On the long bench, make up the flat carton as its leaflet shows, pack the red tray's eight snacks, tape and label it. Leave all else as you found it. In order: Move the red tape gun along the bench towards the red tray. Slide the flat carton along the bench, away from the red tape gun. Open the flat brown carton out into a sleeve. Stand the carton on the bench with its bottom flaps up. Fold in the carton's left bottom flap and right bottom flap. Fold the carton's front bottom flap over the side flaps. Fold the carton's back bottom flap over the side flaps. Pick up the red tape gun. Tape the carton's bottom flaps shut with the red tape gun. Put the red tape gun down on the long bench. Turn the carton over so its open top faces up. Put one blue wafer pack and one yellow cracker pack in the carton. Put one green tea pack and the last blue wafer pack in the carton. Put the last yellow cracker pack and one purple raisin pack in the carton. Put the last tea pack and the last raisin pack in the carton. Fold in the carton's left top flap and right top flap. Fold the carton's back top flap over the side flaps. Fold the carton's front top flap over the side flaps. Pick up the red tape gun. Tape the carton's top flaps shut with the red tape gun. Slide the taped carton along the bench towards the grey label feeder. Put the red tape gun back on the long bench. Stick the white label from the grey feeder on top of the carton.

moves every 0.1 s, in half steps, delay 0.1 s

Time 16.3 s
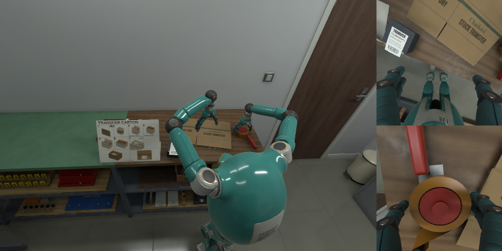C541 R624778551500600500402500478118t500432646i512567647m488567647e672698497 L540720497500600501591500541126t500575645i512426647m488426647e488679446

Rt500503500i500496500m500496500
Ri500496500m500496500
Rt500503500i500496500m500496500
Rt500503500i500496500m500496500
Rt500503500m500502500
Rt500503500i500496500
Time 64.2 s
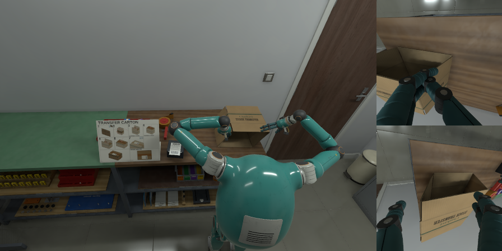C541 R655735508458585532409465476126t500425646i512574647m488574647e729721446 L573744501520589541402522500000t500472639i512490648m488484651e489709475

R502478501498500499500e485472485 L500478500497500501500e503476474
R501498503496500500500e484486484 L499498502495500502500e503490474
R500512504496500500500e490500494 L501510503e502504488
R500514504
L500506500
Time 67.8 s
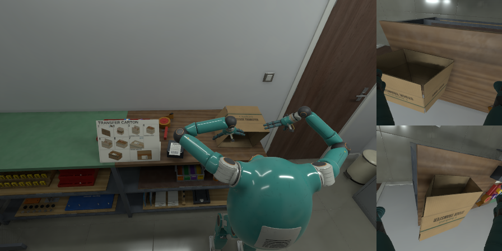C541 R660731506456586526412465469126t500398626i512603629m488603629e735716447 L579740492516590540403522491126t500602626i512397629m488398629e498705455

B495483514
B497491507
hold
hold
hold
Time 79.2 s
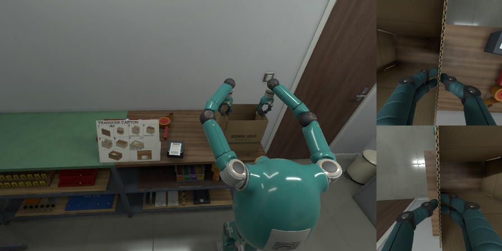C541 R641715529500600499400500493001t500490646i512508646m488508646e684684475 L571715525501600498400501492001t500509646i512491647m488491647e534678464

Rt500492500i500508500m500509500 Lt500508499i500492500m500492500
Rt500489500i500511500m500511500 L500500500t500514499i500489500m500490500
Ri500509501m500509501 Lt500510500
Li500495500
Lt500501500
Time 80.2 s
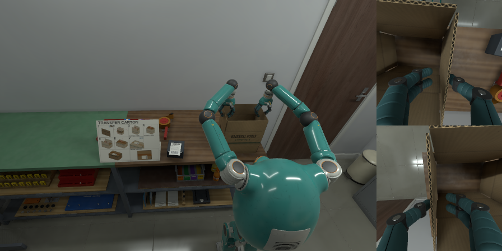C541 R638715527500600500400500493026t500477645i512521647m488520646e685683475 L575715522500600500400500492027t500523645i512479646m488479647e534677464

R448518496t500503500e462500502 L552518506
R445530497e462512504 L554530505t500494499
R450542498t500507499e469520505 L549542504t500493499
R460552498t500507499 L539552504
R472556497t500507498 L526556505t500493498
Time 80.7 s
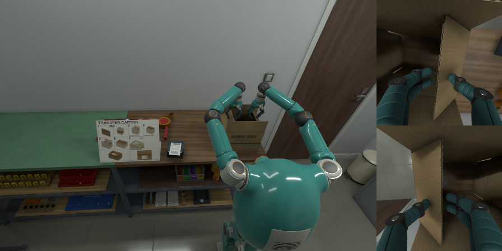C541 R625720525501600501400501493029t500474646i512521647m488520646e676683475 L588720522499600500400499492029t500526646i512479646m488479647e541679467

R482554497t500507498 L518556503t500493498
R493554500 L508552503t500493498
R499544502t500505499 L499546502t500495499
R504536501499500502500 L497536500
R504524501t500500501 L496524499
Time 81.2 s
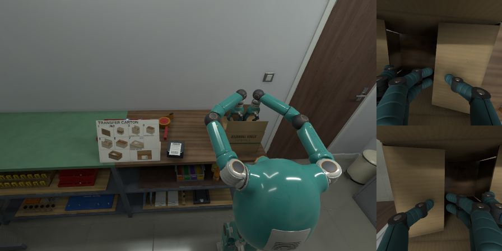C541 R622733525501600500400501492023t500482644i512521647m488521647e676690476 L592733523499600500400499492022t500518644i512479646m488479647e542686469

Rt500498501 Lt500501501
Rt500497502 L497506500t500503501
R502504501t500496502 Lt500504502
Rt500495502 Lt500505502
Rt500494501 Lt500506502
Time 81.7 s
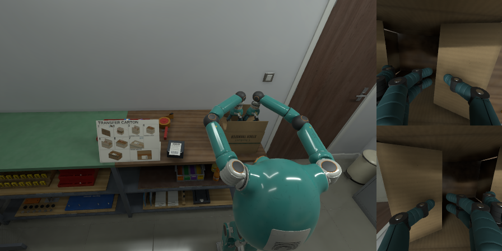C541 R622736525500600500400500492022t500483645i512521647m488521647e677692477 L591735522500600500400500492021t500517644i512479646m488479647e541688469

Rt500494501 Lt500507502
Rt500493501
R503498502t500485501i500507500m500507500 L494492501t500512501i500496500m500496500
R506490502t500474501i500515500m500515500 L492470501500500500500t500513501e499478494
R506480502t500464499i500522500m500523500 L492442501t500512501
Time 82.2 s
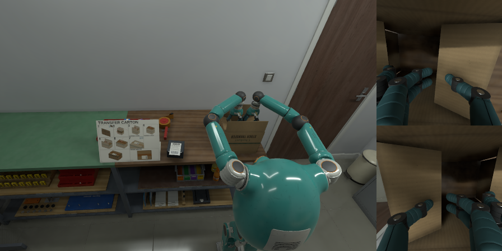C541 R622736525500600500400500492027t500478645i512523647m488522647e677692477 L591735522500600500400500492026t500521645i512478646m488478647e541687469

R506474502t500458496i500526500m500526500 L490420500
R506470502t500458492i500527499m500527499 L487408498496496495500t500503500
R506466502t500456487i500527499m500527499 L476400492491488488500t500496500
R504460501t500469490i500521500m500522500 L466416485483478483500t500494500e492462484
R504454501t500498503i500514499m500514499 L458444479476470475500e473472483
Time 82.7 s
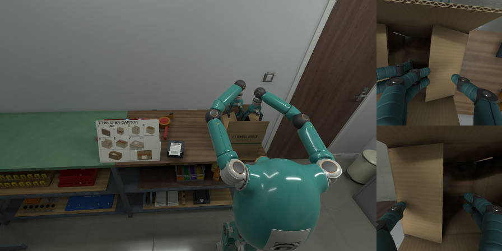C541 R623728525500600500400500492123t500420639i512560647m488560647e676688476 L588713522504600497401504488040t500532646i512475646m488474647e542677466

R504450501t500514510m500506500 L455470477474466471500e455496484
R504446501t500517510i500502500 L455486477475464469500e445514484
R503442500 L456492475475464469500e437522481
R501444496 L456494472473466470500
R497454490 L457500474471466469500
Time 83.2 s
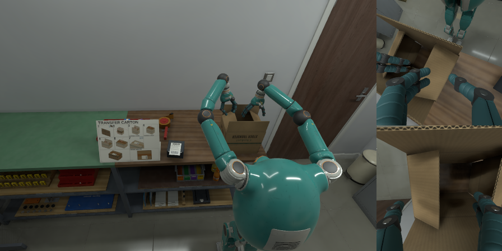C541 R624713525500600500400500492126t500423645i512574646m488575647e673679474 L576703515535592481414523455035t500527646i512475646m488474647e529676461

R491450486e487464488 L461496476474464468500
R485460479503500500500e493464485 L465500474473466470500
R480470473e501470488 L469504472473466470500
R476476472507500500500e508470489 L471506471474464468500
R475492474510500500500e515480493 L475518474473464470500
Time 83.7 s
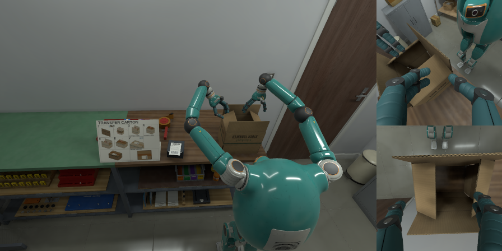C541 R621701520500600502400500492126t500424645i512574647m488574647e670670470 L567702507567571477443529423035t500527646i512475646m488474647e511685452

R473488475512500501500 L479512475475466469500e438542439
R477496478512500501500 L483520473474466468500e442554437
R477498481513500502500 L485524474473464470500e444556431
R479496482513500502500 L486522472473464470500e449550425
R482500484510500500500 L487524473475468469500e457542426
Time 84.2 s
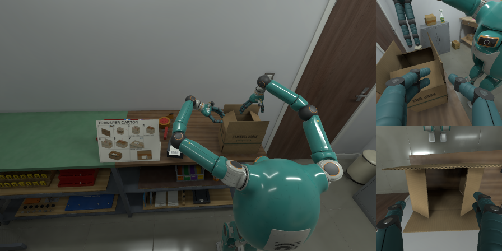C541 R614699514499599513400500492126t500424645i512574647m488574647e674666469 L562706500590543490480518404035t500527646i512475646m488474647e493697435

R485498487509500502500 L489520474479470472500e465532429
R489502492506500502500 L491520478479474477500e473538438
R495502496 L494514488488484486500e486532462
hold
L500502500498500499500
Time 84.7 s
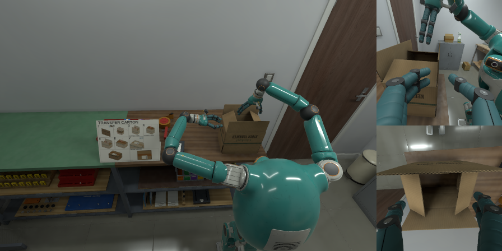C541 R610699511498598520400500492126t500424645i512574647m488574647e676665469 L559711494597521508508501400035t500527646i512475646m488474647e485707418

R500504500500500500500
L500500500
hold
hold
B507504507
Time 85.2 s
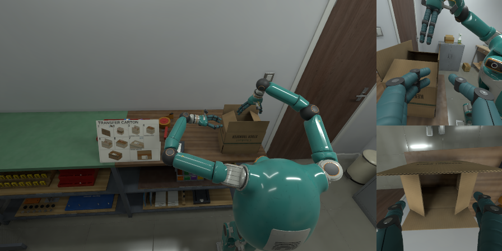C541 R610699511498598521400500492126t500424645i512574647m488574647e676665469 L559711494598521508508500400035t500527646i512475646m488474647e485708418

B519510519
B527515527
B526514525
B516509514
hold
